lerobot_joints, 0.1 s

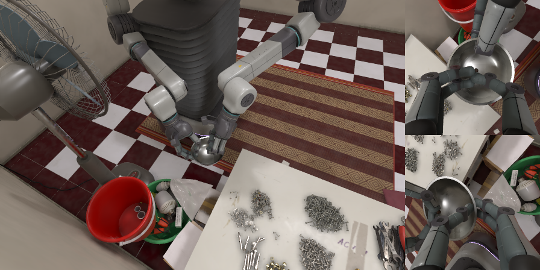R joints 39 -13 -64 68 19 -59 118, 483 260 137, 8 49 -87, 56 -74 -37, 0, tips 0 -5 144, 12 7 146, -12 9 146. L joints -14 43 -14 122 21 -43 68, 452 313 155, 45 -23 -86, -78 -58 -25, 0, tips 0 7 129, 12 -5 130, -12 -3 130. Torso joints 80. Camera 798 503 788, -50 -31 -81, -47 88 -6
{"right_j1.pos": 38.5, "right_j2.pos": -12.6, "right_j3.pos": -64.3, "right_j4.pos": 68.1, "right_j5.pos": 19.3, "right_j6.pos": -58.5, "right_j7.pos": 118.2, "right_grip.pos": 0, "right_thumb_x.pos": 0.0, "right_thumb_y.pos": -4.8, "right_thumb_z.pos": 144.5, "right_index_x.pos": 11.5, "right_index_y.pos": 6.8, "right_index_z.pos": 145.7, "right_middle_x.pos": -11.5, "right_middle_y.pos": 8.5, "right_middle_z.pos": 146.1, "left_j1.pos": -14.3, "left_j2.pos": 43.4, "left_j3.pos": -14.0, "left_j4.pos": 121.5, "left_j5.pos": 20.6, "left_j6.pos": -42.6, "left_j7.pos": 67.5, "left_grip.pos": 0, "left_thumb_x.pos": 0.0, "left_thumb_y.pos": 6.6, "left_thumb_z.pos": 129.4, "left_index_x.pos": 11.5, "left_index_y.pos": -4.5, "left_index_z.pos": 130.4, "left_middle_x.pos": -11.5, "left_middle_y.pos": -3.3, "left_middle_z.pos": 130.5, "t1.pos": 79.7}

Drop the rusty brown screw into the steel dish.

{"right_j1.pos": 38.5, "right_j2.pos": -12.6, "right_j3.pos": -64.3, "right_j4.pos": 68.2, "right_j5.pos": 19.4, "right_j6.pos": -58.5, "right_j7.pos": 118.2, "right_grip.pos": 0, "right_thumb_x.pos": 0.0, "right_thumb_y.pos": 22.8, "right_thumb_z.pos": 125.9, "right_index_x.pos": 11.5, "right_index_y.pos": -18.0, "right_index_z.pos": 130.0, "right_middle_x.pos": -11.5, "right_middle_y.pos": -16.1, "right_middle_z.pos": 132.3, "left_j1.pos": -14.0, "left_j2.pos": 43.1, "left_j3.pos": -14.4, "left_j4.pos": 121.1, "left_j5.pos": 20.3, "left_j6.pos": -42.5, "left_j7.pos": 67.4, "left_grip.pos": 0, "left_thumb_x.pos": 0.0, "left_thumb_y.pos": 5.5, "left_thumb_z.pos": 129.1, "left_index_x.pos": 11.5, "left_index_y.pos": -2.6, "left_index_z.pos": 129.3, "left_middle_x.pos": -11.5, "left_middle_y.pos": -1.6, "left_middle_z.pos": 129.1, "t1.pos": 79.8}
